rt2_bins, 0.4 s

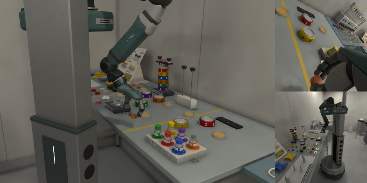R 96 -226 68, 0 0 -100, 9 -100 0, 18, tips 15 30 124, 24 62 126, 6 63 125. Base. Camera -742 -731 444, 83 48 -27, 51 -86 1

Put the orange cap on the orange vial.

0 113 66 150 128 128 111 247 128 128 128 128 128 128 128 128 128 128 128 128
